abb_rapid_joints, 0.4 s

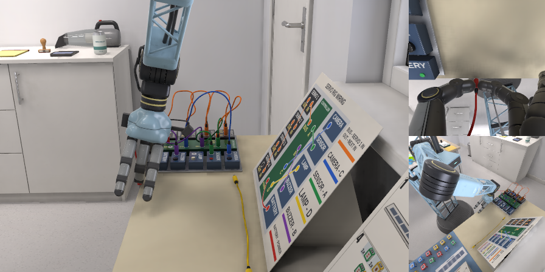R joints 35 80 52 120 95 -54 6, 500 101 20, -21 1 -98, -33 -94 7, 3, tips 0 -15 158, 30 126 156, 0 12 161, -30 126 155. Torso joints 578. Base. Camera 340 -862 463, 30 89 -33, 95 -33 -2
MoveAbsJ [34.7,79.8,51.9,119.6,94.7,-53.6,5.6], vmax, fine, tool0;
g_MoveTo 3.4;
Set_thumb [0.0,-15.1,158.2];
Set_index [30.3,125.8,155.6];
Set_middle [0.0,11.6,160.8];
Set_ring [-30.3,125.9,155.2];
Set_torso [578.4];
Set_base [0.0,0.0,0.0];

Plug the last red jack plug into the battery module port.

MoveAbsJ [37.8,76.9,57.7,120.5,103.4,-55.2,2.0], vmax, fine, tool0;
g_MoveTo 0.0;
Set_thumb [0.0,1.3,147.0];
Set_index [30.3,126.1,155.3];
Set_middle [0.0,-15.7,140.4];
Set_ring [-30.3,125.5,155.6];
